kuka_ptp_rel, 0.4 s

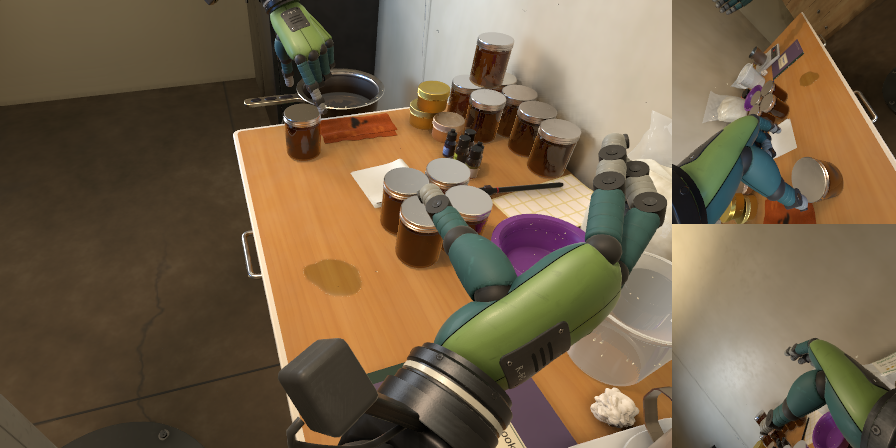R joints -7 42 -11 100 26 24 89, 539 -277 1000, 55 83 9, 75 -54 38, 96, tips 15 -12 123, 21 106 124, 4 106 125, -13 107 122, -28 104 102. L joints 48 34 -48 61 88 -69 -81, 620 228 820, 14 1 -99, -6 100 0, 71, tips 15 12 123, 15 -106 124, 6 -43 76, -9 -40 70, -21 -38 63. Camera 314 -427 1181, 36 64 -68, 87 -49 1

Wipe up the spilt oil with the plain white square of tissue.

L: PTP_REL {A1 -3.38, A2 2.56, A3 0.46, A4 7.48, A5 -1.71, A6 4.32, A7 1.41}
L: GRIP(52.4)
L: SET_thumb({thumb_x 0.0, thumb_y -17.2, thumb_z 0.6})
L: SET_index({index_x -0.9, index_y 11.5, index_z 0.8})
L: SET_ring({ring_x -0.5, ring_y -0.9, ring_z -2.6})
L: SET_little({little_x -0.8, little_y -1.1, little_z -3.0})
